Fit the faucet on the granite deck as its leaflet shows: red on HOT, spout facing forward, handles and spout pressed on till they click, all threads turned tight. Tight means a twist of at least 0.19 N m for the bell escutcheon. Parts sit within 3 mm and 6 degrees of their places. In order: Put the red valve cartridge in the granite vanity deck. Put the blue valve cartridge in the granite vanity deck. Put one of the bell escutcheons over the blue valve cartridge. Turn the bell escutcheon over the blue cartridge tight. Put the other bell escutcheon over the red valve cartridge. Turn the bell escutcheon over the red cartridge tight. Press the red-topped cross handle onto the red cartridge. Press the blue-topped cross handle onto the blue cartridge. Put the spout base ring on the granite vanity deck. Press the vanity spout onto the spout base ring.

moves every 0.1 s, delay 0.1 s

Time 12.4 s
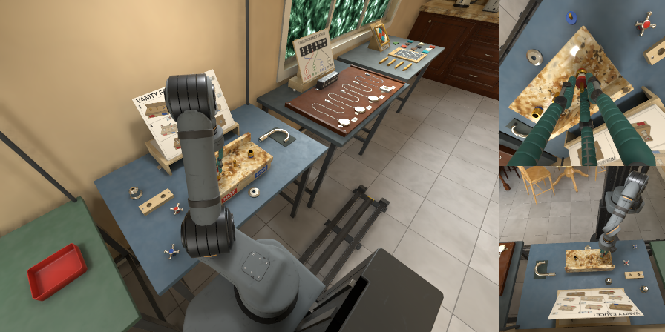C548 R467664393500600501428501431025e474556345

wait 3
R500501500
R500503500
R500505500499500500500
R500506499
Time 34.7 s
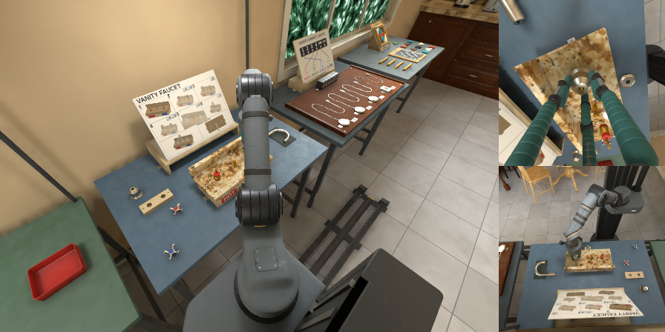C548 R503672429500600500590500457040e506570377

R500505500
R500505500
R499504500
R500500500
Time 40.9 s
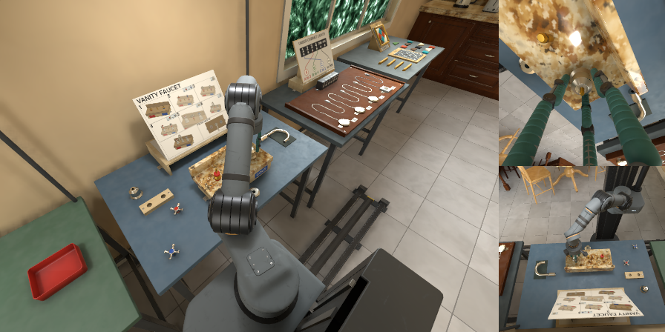C548 R503674429500600500417500555052e498576376

R500500500499443500500
R500500500500443500500
R500500500500443500500
R500500500499443500500
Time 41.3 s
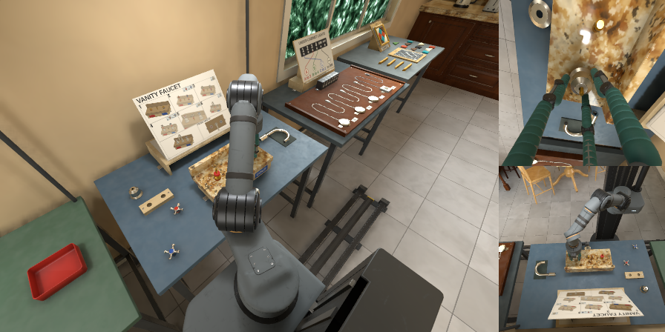C548 R503674429500600500404500470052e500574377

R500500500499443500500
R500500500499443500500
R500500500500443500500
R500500500500443500500
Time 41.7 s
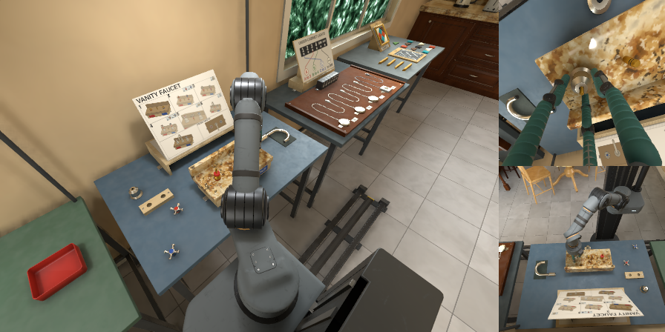C548 R503674429500600500462500408052e502573377

R500500500500443500500
R500500500499444500500
R500500500499443499500
R500500501500444500500
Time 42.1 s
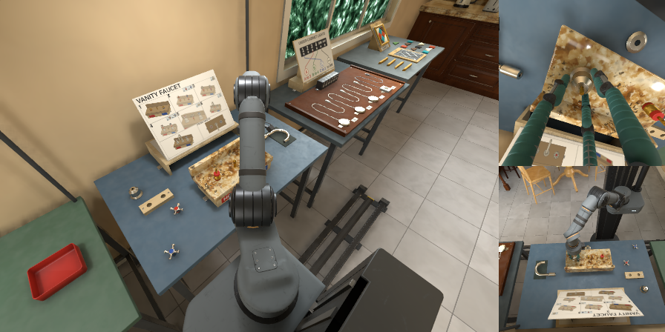C548 R503673429500600500546500411052e504571378

R500500500500451500500
R500500500500460500500
R499500500500477500500
R500500500500493500500
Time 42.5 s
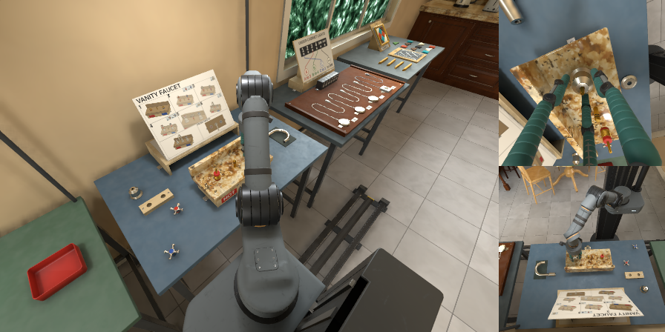C548 R503674429500600500592500461052e506571378

hold
hold
R500500500500500500478
hold
hold
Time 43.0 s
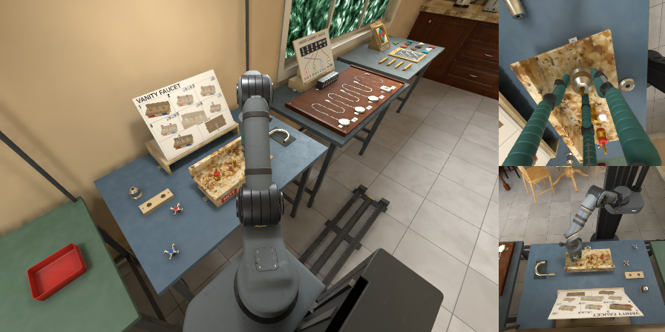C548 R503674429500600500593500463049e506571378

hold
hold
hold
hold
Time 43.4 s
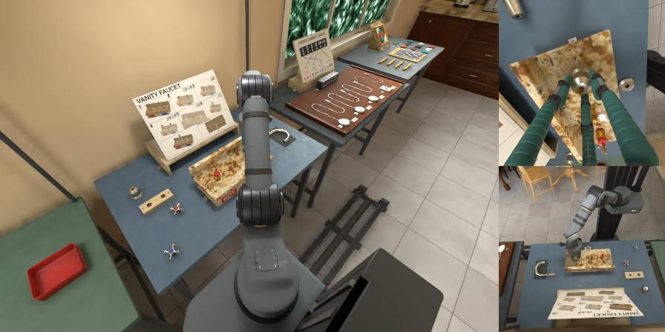C548 R503674429500600500593500463040e506571378

hold
R499500501500510500500
R499500501500526500500
R499500501500540500500
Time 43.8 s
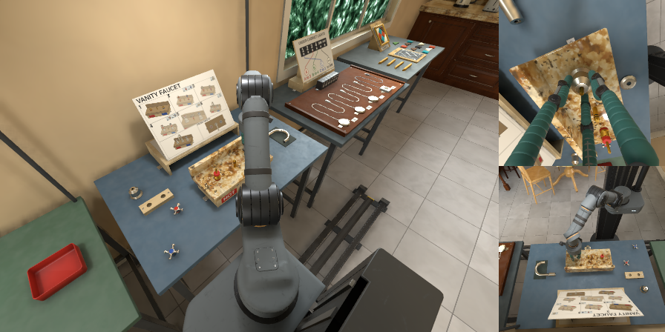C548 R503674429500600500588500452040e506571378

R499500501501550501500
R499500501501555501500
R499500501501558500500
R499500501501558500500
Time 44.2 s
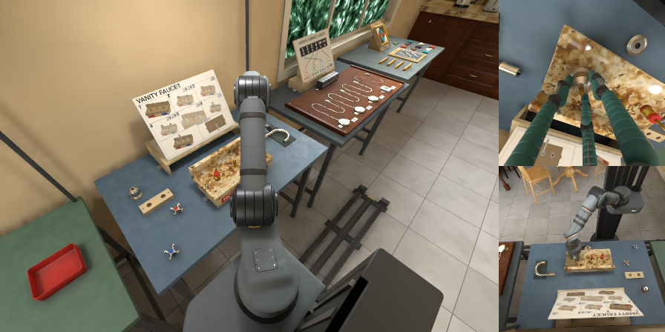C548 R503674429500600499530499405040e504572378

R499500501501557500500
R499500501501557500500
R499500500501557500500
R499500500501557500500
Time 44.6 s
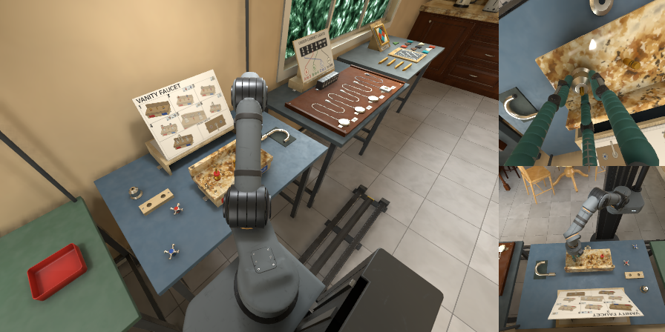C548 R503674429500600499445499417040e502573378

R499500500501557500500
R499500500502557500500
R499500500502557500500e492504496
R499500500501557500500
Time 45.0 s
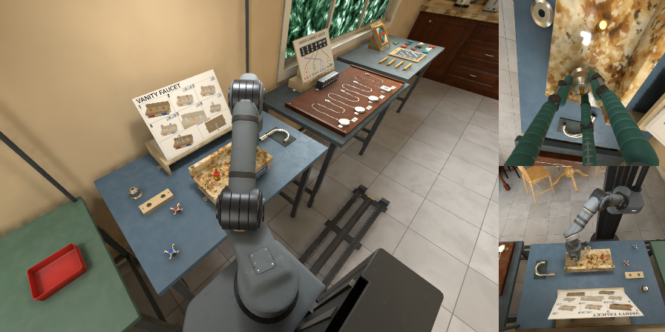C548 R503674429500600499401500489040e501574377

R499500500501557500500
R500500500501557500500
R500500500501557500500
R500500500501557500500
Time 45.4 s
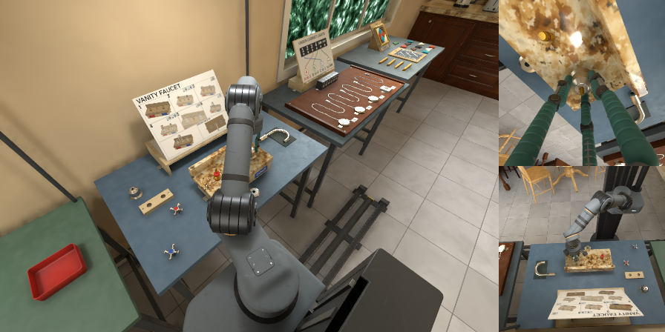C548 R503674429500600499428500570040e498577376

R500500500501556499500
R500500500501557499500
R500500500501558499500
R500500500501557500500
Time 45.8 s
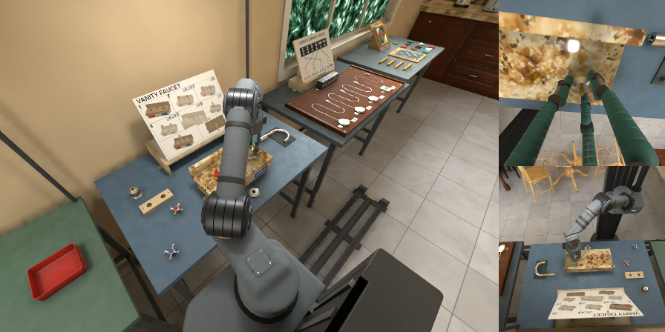C548 R503674429500600499508501600040e497579375

R500500500501557500500
R500500500501557499500
R500500500501557499500
R500500500501557500500
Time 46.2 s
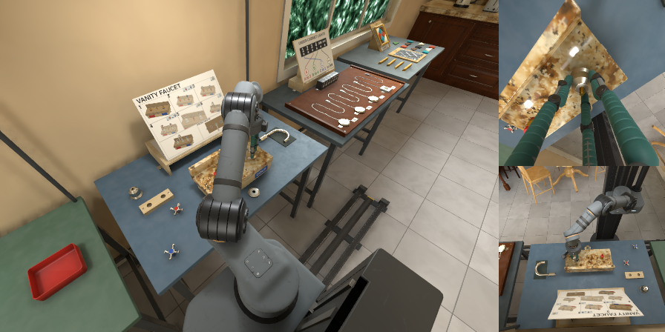C548 R503674429500600500581500558040e496581375

R500500500501557500500
R500500500501553500500
R500500500501546500500
R500500500500532500500
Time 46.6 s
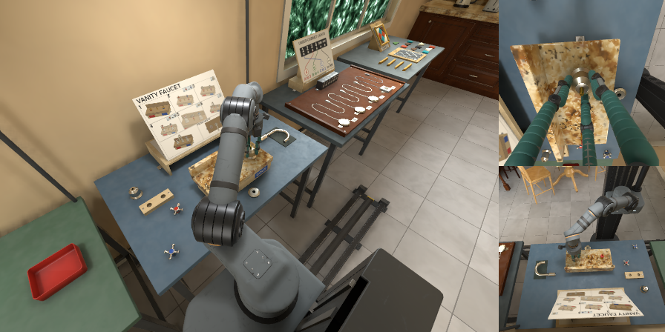C548 R503674429500600500598500479040e495584374

R500500500500514500500
hold
hold
R500500500500500500512
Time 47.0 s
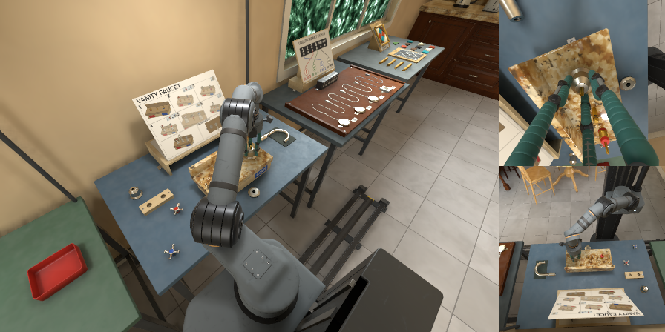C548 R503674429500600500592500460040e495585373

hold
hold
hold
R500500500500497500500
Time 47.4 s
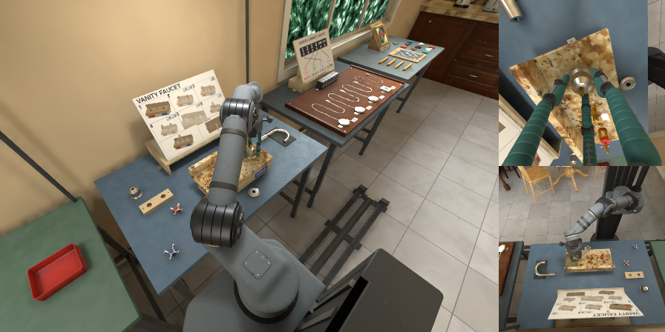C548 R503674429500600500591500460052e495585374

R500500500500483500500
R500500500500467500500
R500500500500455500500e501497501
R500500500500447500500
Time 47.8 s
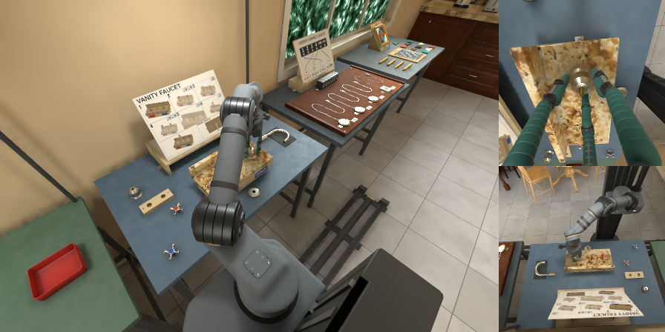C548 R503674429500600500600500494052e495584374

R499500500500443499500
R500500500500443499500
R500500500499443500500
R500500500499443500500
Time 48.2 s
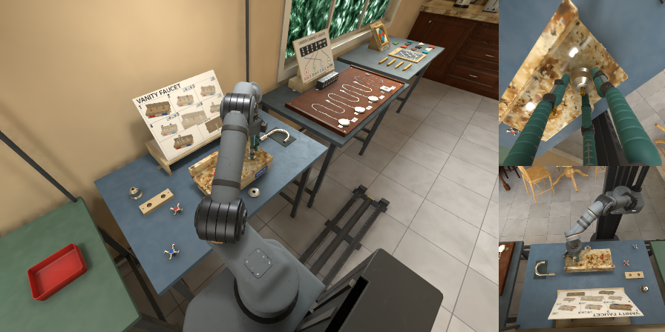C548 R503674429501600500569500572052e495582374

R500500500500443500500
R500499500500443500500
R500499500499444500500
R500500501499443500500
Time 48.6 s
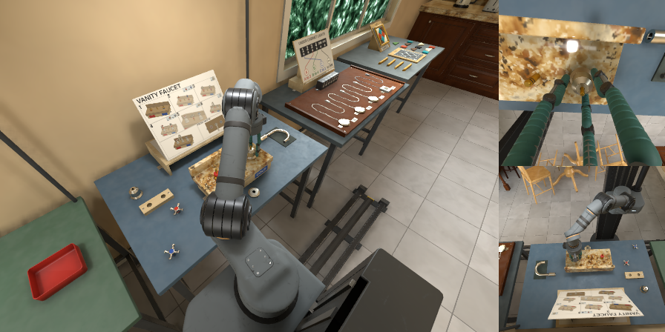C548 R503674429500600500489500599052e497579375

R500501501500443500500
R500500500500443500500
R500499499499443500500
R500500500499444500500
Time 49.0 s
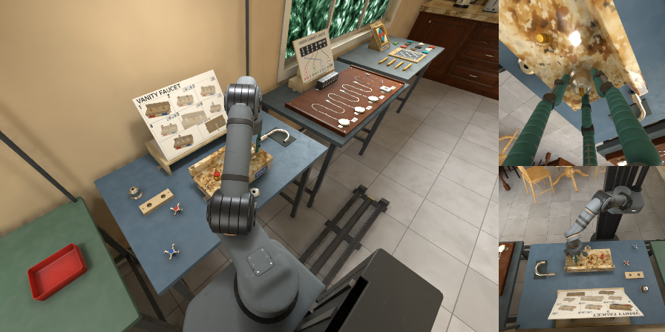C548 R503674429500600500416500555052e498576376

R501501500499444500500
R500500500499443500500
R500500500499443500500
R500500500500443500500
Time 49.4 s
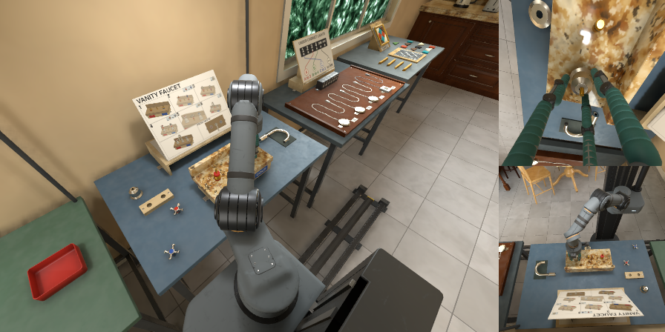C548 R503674429500600500404500471052e500574377

R500500500500443500500
R500500500499443500500
R500500500499443500500
R500500501500443500500
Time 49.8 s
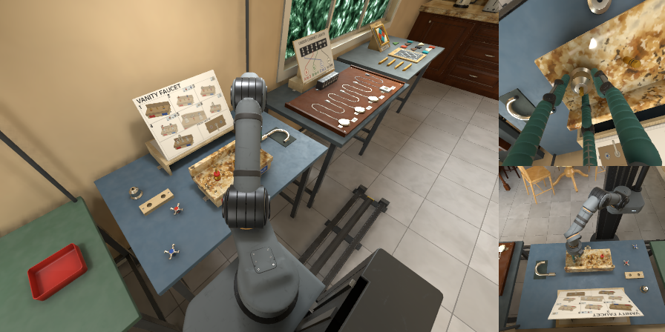C548 R503674429500600500462500408052e502573378

R500499501500443500500
R500500499499443500500
R500500499499443500500
R500500500500444500500
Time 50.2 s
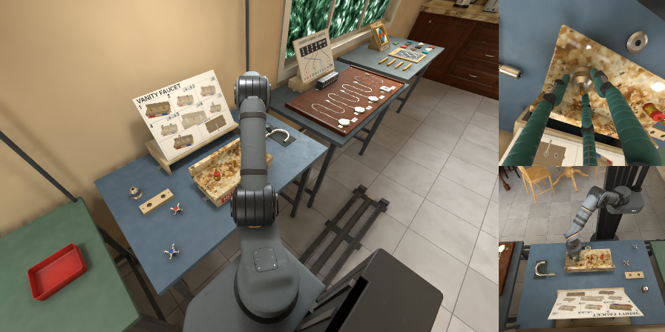C548 R503674429500600500547500412052e504572378

R500500500500451500500
R500500500500461500500
R500500501500478500500
R500500500500493500500
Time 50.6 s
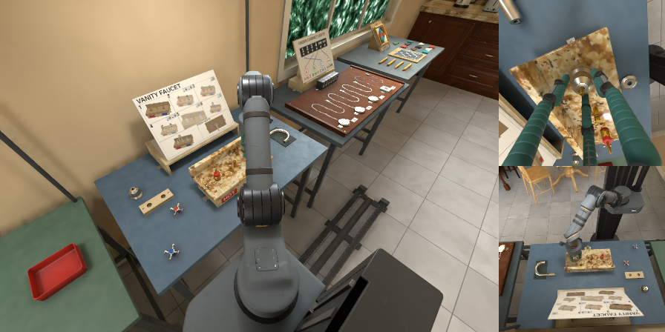C548 R503674429500600500592500460052e506571379

hold
hold
R500500500500500500478
hold
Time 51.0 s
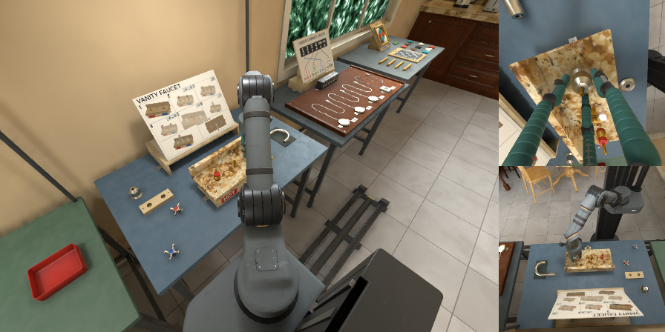C548 R503674429500600500593500463052e506571379

hold
hold
R499500501
hold
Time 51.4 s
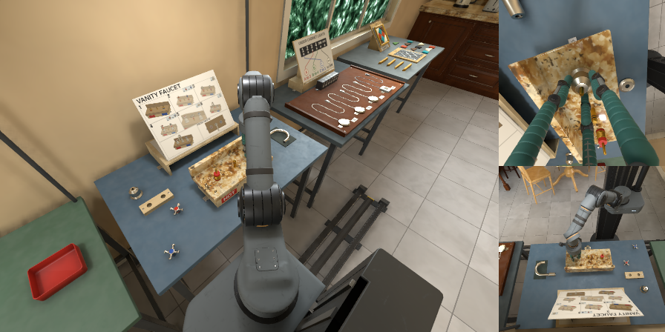C548 R503674429500600500593500463041e506571379

hold
hold
R499500501500503500500
R499500501500517500500e494501499
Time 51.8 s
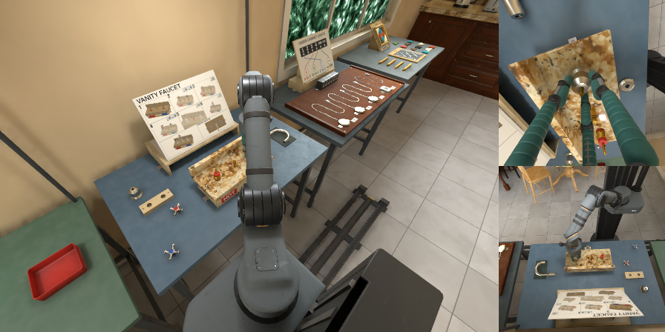C548 R503674429500600500593500462040e506571379

R499500501500533500500
R499500501501546500500
R499500501501554500500
R499500501501557500500
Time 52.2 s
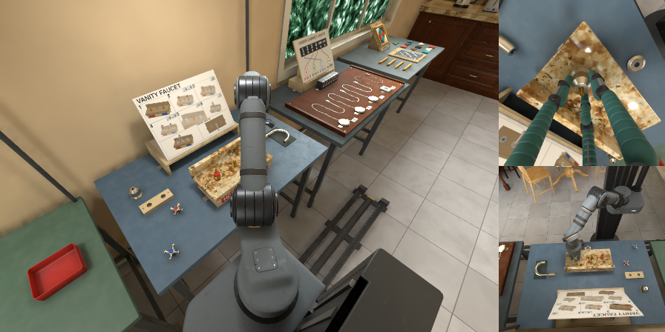C548 R503674429500600499559499419040e504572378

R499500501501557500500
R499500501501557500500
R499500501501557500500
R499500501501557500500
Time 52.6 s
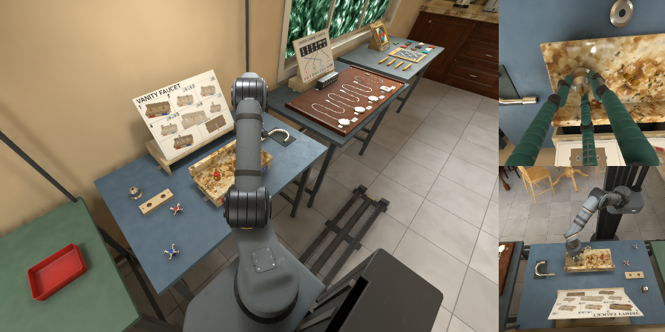C548 R503674429500600499475499403040e502573378

R499500500501557500500
R499500500501557500500
R499500500501557500500
R499500500501557500500
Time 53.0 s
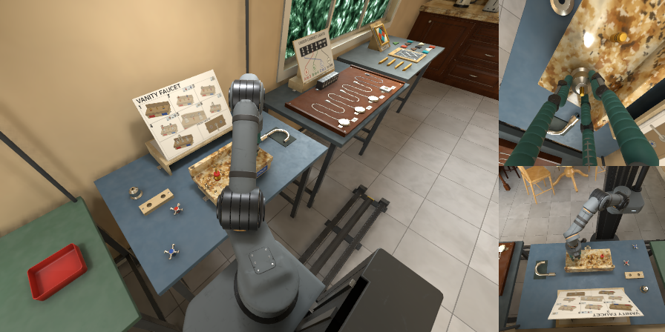C548 R503674429500600499410499457040e501574378

R499500500501556500500
R500500500501557499500
R500500500501557499500
R500500500501557499500
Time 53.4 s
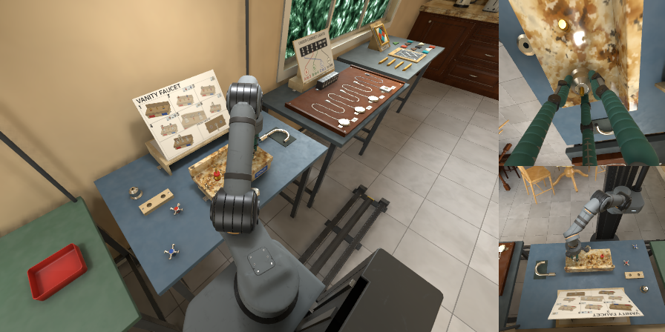C548 R503674429500600499409500542040e499576377

R500500500501557499500
R500500500501557499500
R500500500501556499500
R500500500501556499500
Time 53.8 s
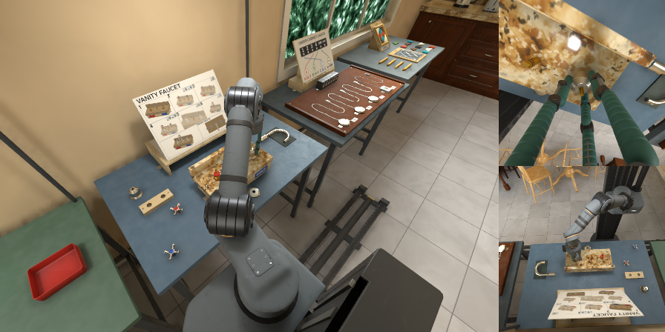C548 R503674429499600499474501597040e498578376

R500500500501557499500
R500500500501557499500
R500500500501557499500
R500500500501557499500
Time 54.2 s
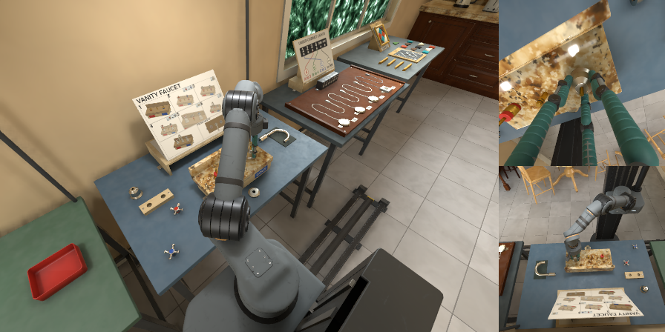C548 R503674429499600499558501582040e497580375

R500500500501556500500e496509497
R500500500501551500500
R500500500501545500500
R500500500500537500500
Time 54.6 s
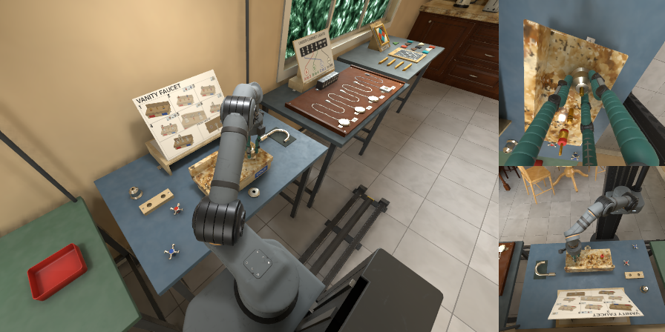C548 R503674429500600500599500514040e495584374

R500500500500529500500
R500500500500521500500
R500500500500515500500
R500500500500508500500
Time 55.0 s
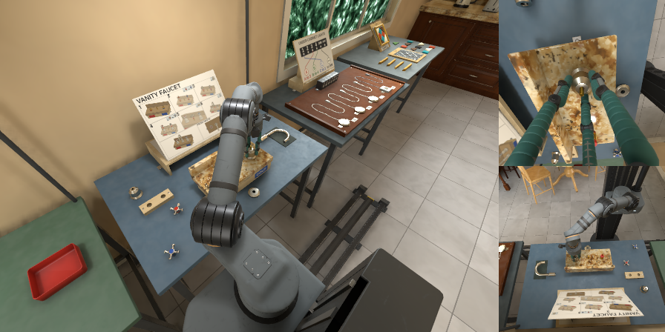C548 R503674429500600500597500475040e495585374

hold
hold
R500500500500501500526
hold
hold
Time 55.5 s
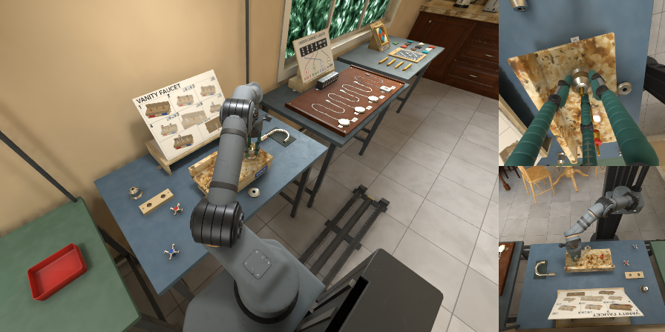C548 R503674429500600500596500471041e495586374

hold
hold
hold
R499495499500499500500
